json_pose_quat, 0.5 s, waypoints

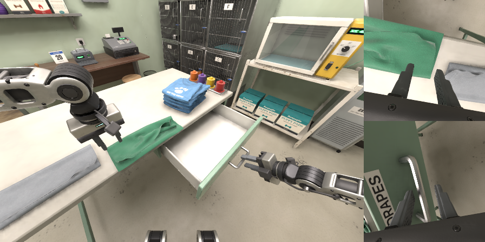R 401 -291 733, 62 46 -63, -46 -44 -77, 36. L 363 226 927, 8 6 -100, -66 75 0, 37. Base. Head 0 43. Camera 123 0 1242, 73 0 -68, 0 -100 0
{"right": {"position": [0.401, -0.291, 0.733], "rotation": [0.374, -0.823, 0.375, -0.207], "gripper": 0.036}, "left": {"position": [0.363, 0.226, 0.927], "rotation": [0.047, -0.355, 0.933, 0.017], "gripper": 0.037}, "base": [0.000, 0.000, 0.000], "head": [-0.001, 0.749]}

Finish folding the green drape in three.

{"right": {"position": [0.407, -0.286, 0.861], "rotation": [0.147, -0.897, 0.397, -0.126]}, "head": [0.000, 0.747]}
